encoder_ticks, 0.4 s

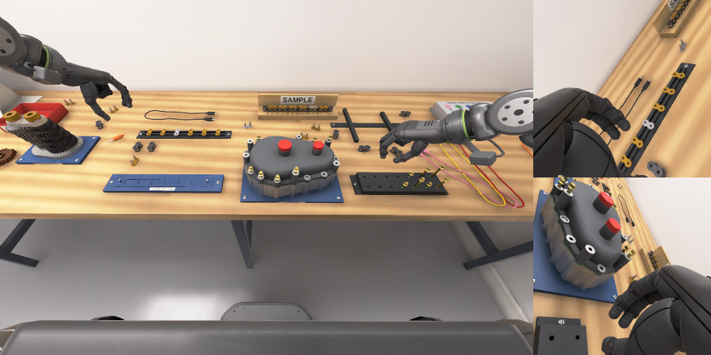R joints 121 85 -119 114 114 -51 -33, 458 -302 999, 9 7 -99, 59 80 11, 16, tips 12 25 104, 20 54 105, 6 54 105, -8 33 56, -18 33 50. L joints 111 73 -97 95 98 -65 0, 543 361 1072, 0 -1 -100, -92 39 0, 46, tips 13 -10 104, 20 -69 105, 5 -68 105, -8 -34 55, -18 -33 50. Torso joints 687. Base. Head 0 53. Camera 127 0 1350, 60 0 -80, 0 -100 0
3423,3011,689,3344,3340,1468,1672,16,12,25,104,20,54,105,6,54,105,-8,33,56,-18,33,50,3306,2875,941,3129,3159,1313,2046,46,13,-10,104,20,-69,105,5,-68,105,-8,-34,55,-18,-33,50,687,0,0,2048,2049,2648

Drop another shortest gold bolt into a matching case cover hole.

3366,3097,677,3269,3406,1442,1476,16,12,25,104,20,54,105,6,54,105,-8,33,56,-18,33,50,3306,2874,941,3128,3159,1313,2046,46,12,-10,104,20,-69,105,5,-69,105,-8,-33,55,-18,-32,50,687,0,0,2048,2049,2648
